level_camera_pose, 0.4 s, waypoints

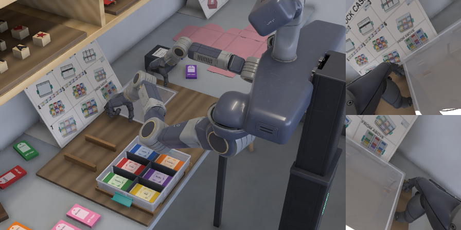R -65 1153 1700, -2 100 1, -81 -2 58, 66, tips 14 7 125, 23 88 125, 7 87 126, -10 40 66, -21 39 60. L -204 1154 1460, -2 100 0, 92 2 -39, 66, tips 14 -7 124, 24 -88 126, 6 -88 125, -10 -40 66, -21 -39 59. Base. Camera 1188, 0 62 79, 100 0 0
R484788675498600501419498558066t500500500i500500500m500500500r500500500l500500500 L449788615498600500592502461066t500500500i500500500m500500500r500500500l500500500 B500500500

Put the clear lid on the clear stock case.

R483788674498600501419498558066t504499500i501499500r500499499l499500500 L450788616498600501592502461066t504500501i500501499
